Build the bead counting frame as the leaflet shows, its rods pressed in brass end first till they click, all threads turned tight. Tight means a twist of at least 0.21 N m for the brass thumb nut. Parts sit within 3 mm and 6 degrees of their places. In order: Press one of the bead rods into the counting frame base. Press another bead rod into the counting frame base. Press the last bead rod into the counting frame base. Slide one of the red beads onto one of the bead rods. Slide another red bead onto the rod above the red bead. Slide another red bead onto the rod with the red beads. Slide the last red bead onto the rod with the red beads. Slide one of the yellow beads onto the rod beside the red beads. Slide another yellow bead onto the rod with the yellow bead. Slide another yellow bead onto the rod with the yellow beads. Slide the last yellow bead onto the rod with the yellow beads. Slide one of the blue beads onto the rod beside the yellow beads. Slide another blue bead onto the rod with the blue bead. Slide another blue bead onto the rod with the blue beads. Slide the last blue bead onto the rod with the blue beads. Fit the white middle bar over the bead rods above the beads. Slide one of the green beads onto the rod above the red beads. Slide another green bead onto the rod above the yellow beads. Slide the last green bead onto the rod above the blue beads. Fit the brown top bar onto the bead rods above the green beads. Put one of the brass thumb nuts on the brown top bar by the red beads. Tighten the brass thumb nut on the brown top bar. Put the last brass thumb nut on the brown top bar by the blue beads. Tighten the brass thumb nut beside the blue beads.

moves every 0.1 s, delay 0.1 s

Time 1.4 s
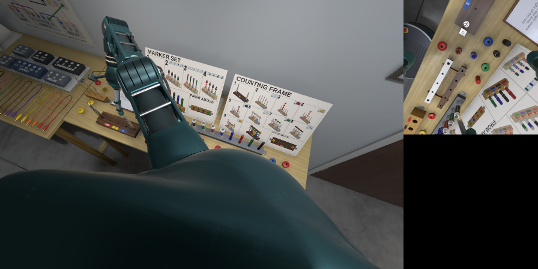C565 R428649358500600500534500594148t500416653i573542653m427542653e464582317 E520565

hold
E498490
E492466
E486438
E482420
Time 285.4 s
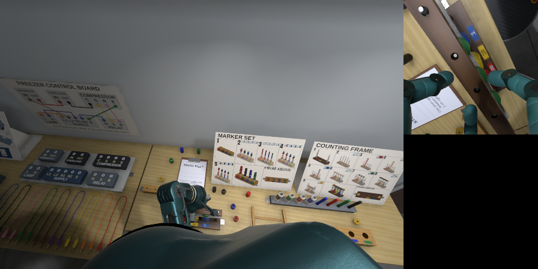C552 R492695301500600498408499460051t500466652i529517652m471517652e493652233 E465552

R500482500
R499474502
R497471505500498500500t500503500i498499500m502499500
R488478518500492500500t500505500i496498500m504498500
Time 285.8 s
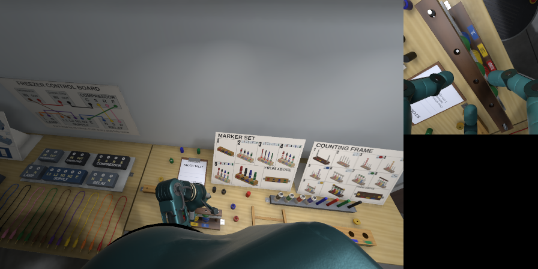C552 R492688301500600498408499460051t500466652i529517652m471517652e493652235 E465552

R477489532500485500500t500504500
R467503542500479500500t500503499i496498499m503498499
R461515546500475501500t500510497i488493496m512493496
R458526543500474501500t500502500i497499500m502499500
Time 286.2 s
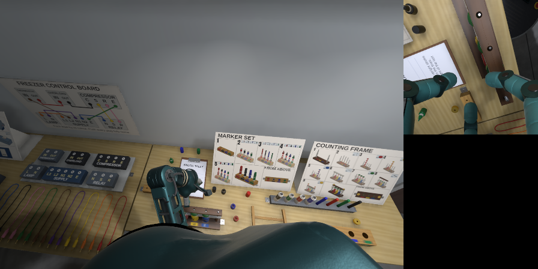C552 R483683313501600498418499443042t500471652i526515652m474515652e489652247 E465552

R458534539501473501500t500506499i493496498m507496498
R458537536502473501500t500494502i506503502m495503502
R458537536502474501500
R458537535502474502500t500495501
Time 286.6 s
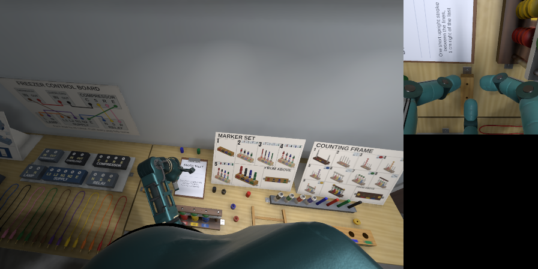C552 R463698333501600498451499413033t500474652i521512651m479512651e481648261 E465552

R459537533501475502500
R465533528501478502500
R473527522502483501500
R484520512502490501500
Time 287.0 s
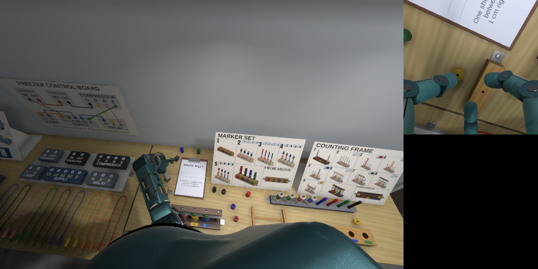C552 R448711345501600498481498402040t500471652i525514652m476514652e475644271 E465552

R493514505502495501500
R498508501501498501500
hold
hold
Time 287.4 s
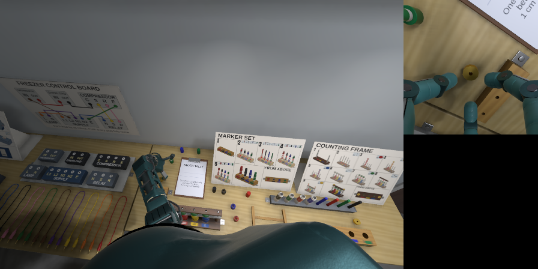C552 R443718348501600500491500400040t500471652i525514652m475514652e472641276 E465552

hold
hold
R501507500
R501516500
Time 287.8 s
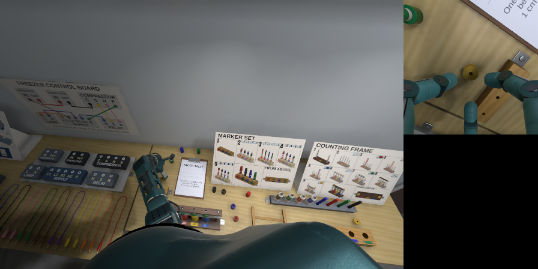C552 R443718348500600500491500400040t500471652i525514652m475514652e472641275 E465552

R500523500
R500525501
R500521501
R500514500t500502500i498499500m501499500
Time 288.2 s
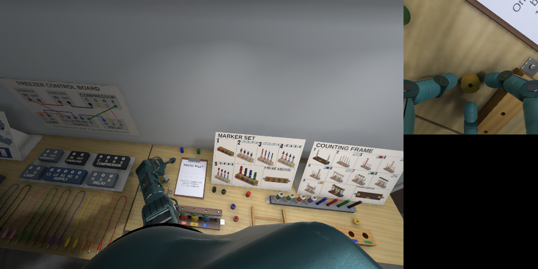C552 R444729348500600500491500400040t500472652i525514652m475514652e469637281 E465552

R500507500t500508500i493496500m506496500
Rt500511500i490494500m509495500
Rt500505500i496497500m504497500
Rt500503499i495497498m505497498
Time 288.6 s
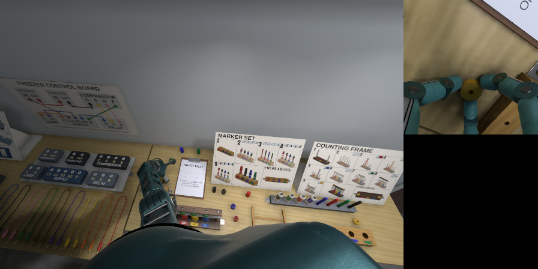C552 R443731349500600500491500400025t500480652i518510653m481511652e468636283 E465552

Rt500506497i492495496m508495496
Rt500509496i489493494m511493494
R500498500
R500492500
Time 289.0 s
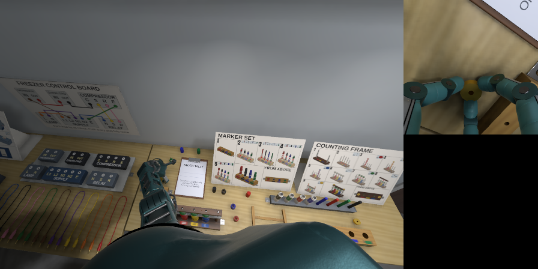C552 R444731348500600500491500400022t500481651i516509651m483510651e468636283 E465552

R500485500
R498477499
R496471497500498500500
R487467492500492500500
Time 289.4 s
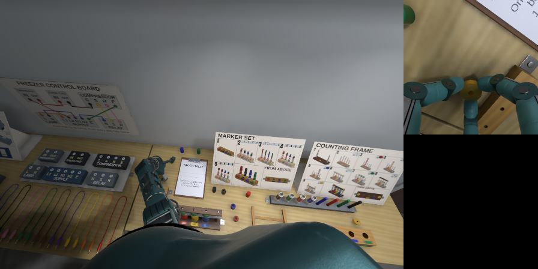C552 R443723348500600500491500400022t500481651i516509651m483510651e470640278 E465552

R477465487500486500500
R473462485500483500500
R472461484499483499500
R473461483499483500500
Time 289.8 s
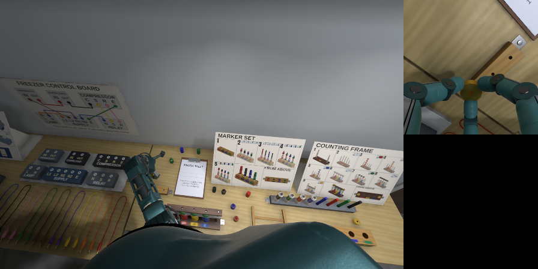C552 R432705342501600501515500401022t500481651i516509651m483510651e471644270 E465552

R474462483499483500500
R478466485499484500500
R481471488500487501500
R487480491500491501500
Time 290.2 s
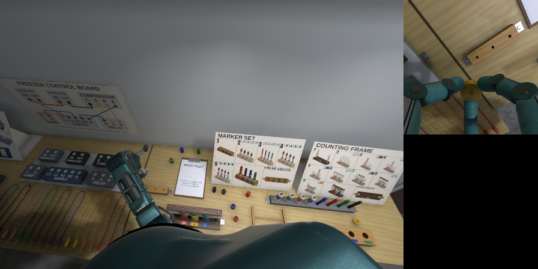C552 R423692336500600500535500406022t500481651i516509651m483510651e469644268 E465552

R492488494499495500500
R497495498499498500500
hold
hold
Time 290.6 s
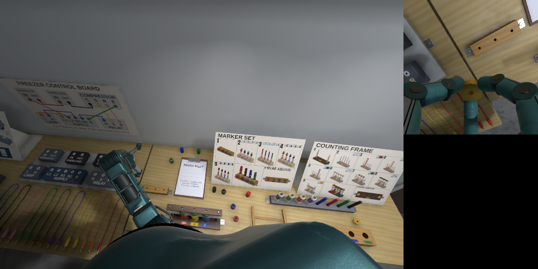C552 R420687334500600500542500409022t500481651i516509651m483510651e468644268 E465552

R500500500
R500499500
R500495500e500495500
R500489500e500488500
R500486500e500485500
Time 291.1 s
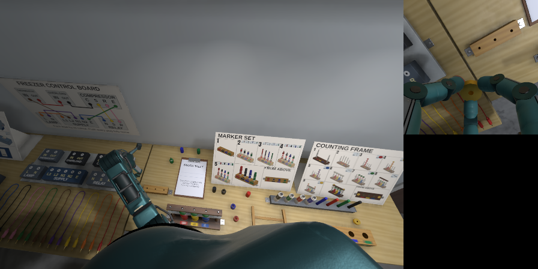C552 R420687334500600500542500409022t500481651i516509651m483510651e468643268 E465552

R500489500e500489500
hold
hold
hold
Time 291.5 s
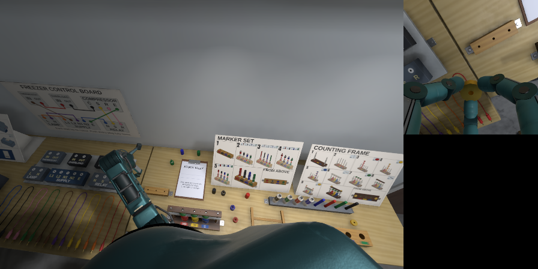C552 R420687334500600500542500409022t500481651i516509651m483510651e468644268 E465552

hold
Ri491495496m510493495
Rm510493495 B494500497
Rm510493495 B483500491
Rm510493495 B469500484
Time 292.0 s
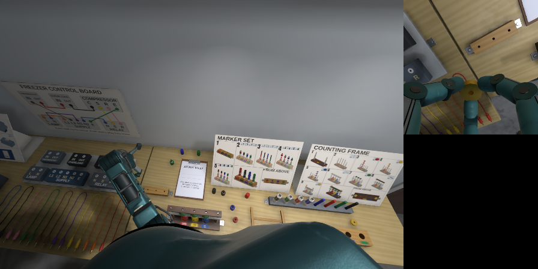C552 R420687334500600500542500409022t500481651i516509651m483510651e469644267 E465552

Rm510493495 B456501478
Rm510493495 B446501473
R504497496m510493495 B441502471
Rm510493495 B440502470
